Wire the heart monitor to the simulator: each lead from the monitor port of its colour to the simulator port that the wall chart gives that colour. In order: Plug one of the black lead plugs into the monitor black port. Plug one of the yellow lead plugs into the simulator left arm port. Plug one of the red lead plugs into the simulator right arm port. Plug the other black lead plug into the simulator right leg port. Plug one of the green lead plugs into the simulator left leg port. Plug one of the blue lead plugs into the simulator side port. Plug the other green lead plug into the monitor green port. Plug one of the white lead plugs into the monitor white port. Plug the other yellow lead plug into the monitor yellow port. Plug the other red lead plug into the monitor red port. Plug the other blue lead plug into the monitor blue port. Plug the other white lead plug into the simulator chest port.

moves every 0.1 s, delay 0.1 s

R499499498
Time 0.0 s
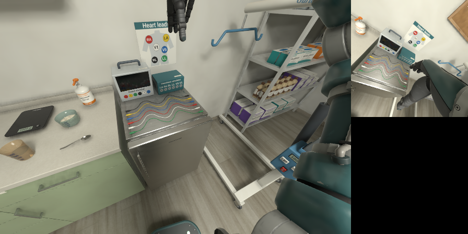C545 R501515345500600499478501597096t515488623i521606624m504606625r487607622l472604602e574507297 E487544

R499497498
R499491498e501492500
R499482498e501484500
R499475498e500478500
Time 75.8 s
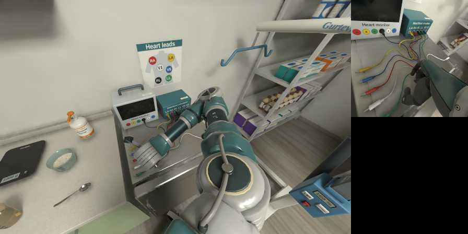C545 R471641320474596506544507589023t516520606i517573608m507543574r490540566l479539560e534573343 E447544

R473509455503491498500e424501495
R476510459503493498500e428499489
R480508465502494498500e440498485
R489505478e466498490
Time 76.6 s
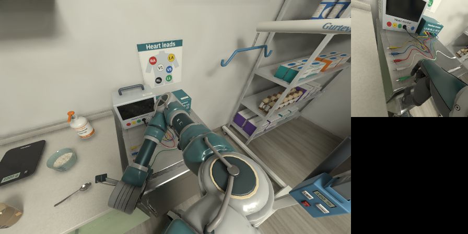C545 R457646297477597507529500596023t516520606i517573608m507543574r490540566l479539560e494576338 E447544

R495512509501495500500t501505500i501495500e500489502
R493523518501492500500e503485504
R494526516t501503500i501495500e504492504
R498523507500498500500t500502500i500495500e503505500
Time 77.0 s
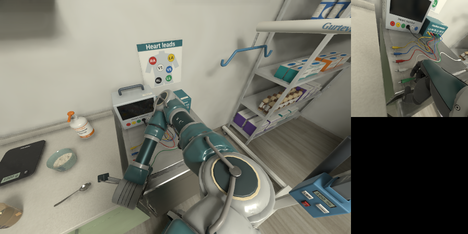C545 R456651301477597506523500597017t517524606i517569608m507543574r490540566l479539560e494573339 E447544

R500513500i500495500
R500504498t500502500i500495500
Rt501503500i501495500
Rt501504500i501495500
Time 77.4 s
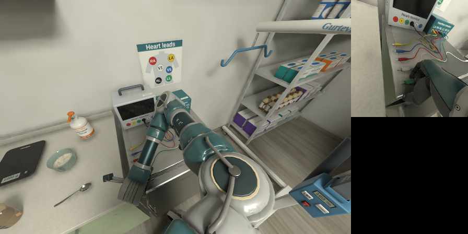C545 R455657303476597505521500598011t517527606i518562608m507543574r490540566l479539560e494575339 E447544

Rt500504500i500495500
Rt500504500i500495500
Rt500504500i501495500
Rt500501500i500499500
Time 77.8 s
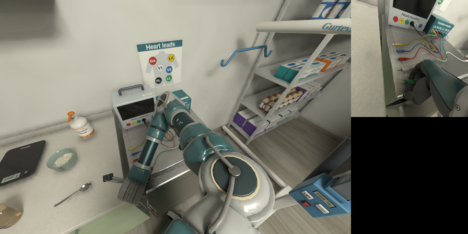C545 R455657303476597505522500598004t518531606i518557608m507543574r490540566l479539560e494575339 E447544

Rt500507496i501493495m500500499r500500499l500500499
Rt502514492i503487490m500500497r500500497l500500497
Rt502520488i504482486l501500497
Rt502516491i504485490m500500497r500500497
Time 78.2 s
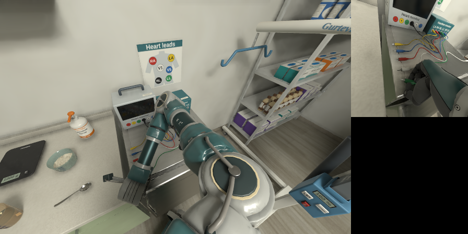C545 R455657303476597505522500598000t518534605i519555606m507543572r490540564l479539558e494575338 E447544

Rt501513494i503487493m500500497r500500497l501501497
R500498499t500508497i502491496m500500497
R500489500t500507497i502491496m500500497r500500497
R500478503m500500497r500500497l500500498
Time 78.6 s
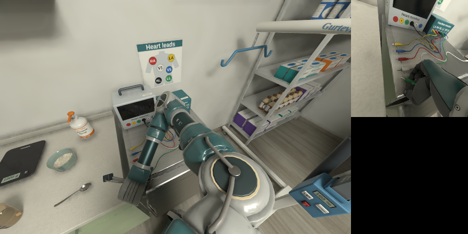C545 R455657303476597505522500598000t519535606i519555607m507544569r490540561l479540555e494574339 E447544

R499471516502503499500m500500497l500500498
R497470530503508497500m500500497r500501497l500500498
R496476537505513496500
R496484537506515495500m500501498l500501499
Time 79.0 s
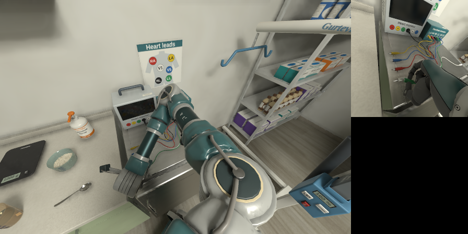C545 R454645312479597510529497596000t519534606i521555608m507544565r491541558l479540553e500565342 E447544

R496491534506517494500
R497494532507518494500r499501499l500501499
R497496530507517494500e491495498
R497498529507517494500e484489496
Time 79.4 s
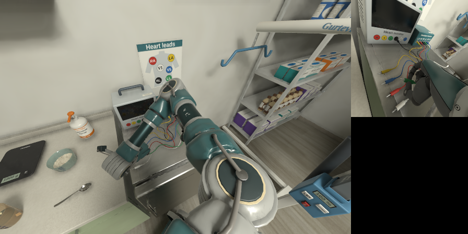C545 R453642326490597521548487587000t519534606i521555608m507545563r490541557l479541552e499563342 E447544

R497499529507517495500r500502499l500501499e484493495
R497500529507517495500e486499495
R498501529506517494500e484498494
R497502530506517494500e482498493
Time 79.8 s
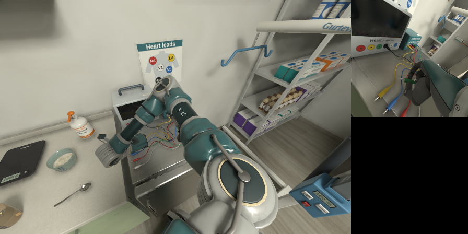C545 R453642339504595531566474571000t519534606i521555608m507545563r490543556l478542551e494560340 E447544

R495504533507517495500e482504492
R495507535507517495500
R495510534506515495500
R496511530505512496500t501510494i500489493
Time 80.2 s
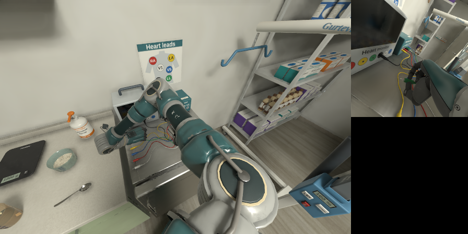C545 R452644355522590536579462547000t519534606i521555608m507545563r490543556l478542550e484564336 E447544

R498507519503507498500t501513493i500487492
Rt502515492i501485491
Rt502514492i502486491m500501499
R500499498t501509495i501490495
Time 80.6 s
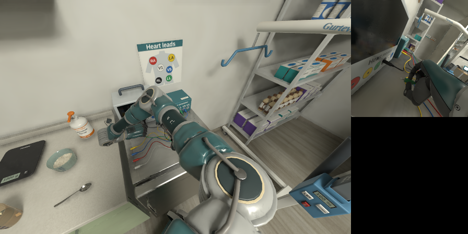C545 R451647362528589537582458539000t519535606i520555608m507545563r490543556l478542550e482567334 E447544

Rt501508495i501492495
hold
hold
hold
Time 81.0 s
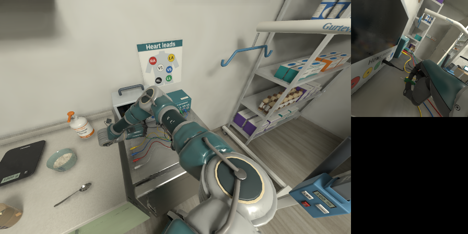C545 R451647362528589537582458539001t520535606i519555608m507546562r490543556l478542550e482567334 E447544

hold
R492499516500499499500
R484499532
R481499537
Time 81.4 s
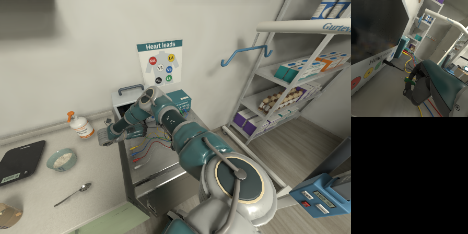C545 R450647365528589537582458539001t520535606i519555608m507546562r490543556l478542550e481567334 E447544

R484499531t499510495i502489494
R490499520t500512494i503487492
R495498511t500514492i503485490
R498498504i501486490
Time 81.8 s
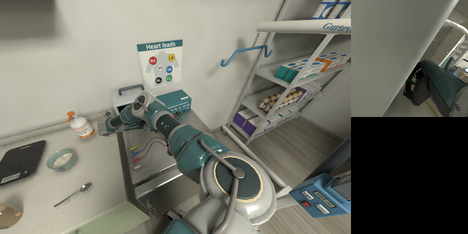C545 R444647378529588537581457539001t519535606i520555608m507546562r490543556l478542550e475570329 E447544

Rt501510495i502489494
Rt502512493i503487492
Rt502514492i503486490
Rt503516490i504484488
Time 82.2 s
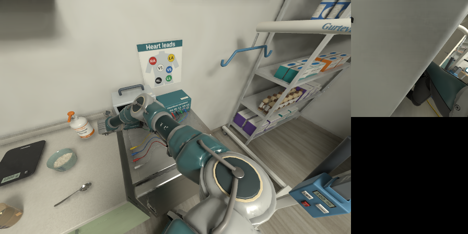C545 R443647379528588537581457540000t518535606i519555608m507546562r490543556l478542550e474571329 E447544

R500499500t503519488i504481486
R501499497500500500500
R503499495
R502498494502498501500
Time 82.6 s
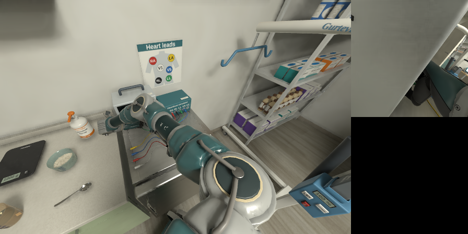C545 R443647379528588537581457540000t518535606i519554608m507546562r490543556l478542550e475571329 E447544

R500498496504497502500t501515492i503485490
R498498500t500510495i502489493m500500499r500501499
R498499503501499500500t500507496i501491495
R498499503
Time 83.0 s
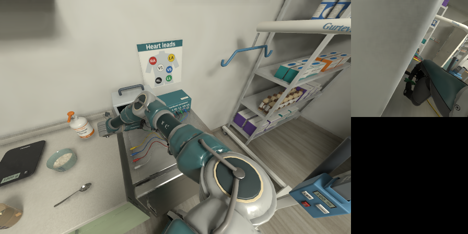C545 R443647378526588541581457541000t519535606i519555608m507546562r490544556l478542550e476569330 E447544

Rt501509496i502490494m500500501r500499500
Rt501511494i503488492
Rt501513493i503486491
R500499500t502516491i504484488
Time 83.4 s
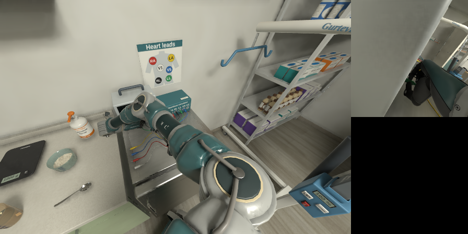C545 R443647379526588541580457541000t518535606i519555608m507546562r490543555l478542550e475570330 E447544

R501499497t502518489i504482486
R502499495500501500500t503519489i505481486
R503500495496505498500t502517490i504483488
R503500498493508497500t501512493i503487491m500500499
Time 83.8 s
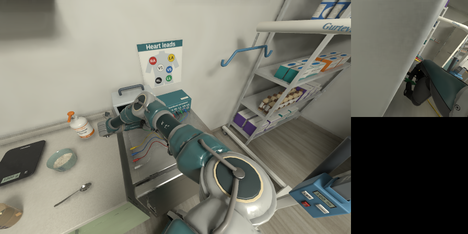C545 R443647378526588540581457540000t519535606i519554608m507546562r490543555l478542550e475570329 E447544

R501500501495507498500t500508496i502491494r499501499
R499500504t500507497i502491495
hold
Rm500500501r500500501
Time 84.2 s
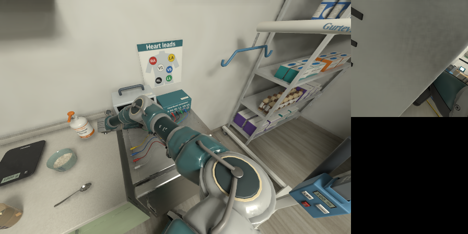C545 R443647379532589533583457537000t519535606i520555608m507546562r490544555l478542550e473573327 E447544

Rt500510495i501489493
Rt501512494i501487491
R499498499t501515492i502484489
R499498502t501510494i502488492m500500499r500500499
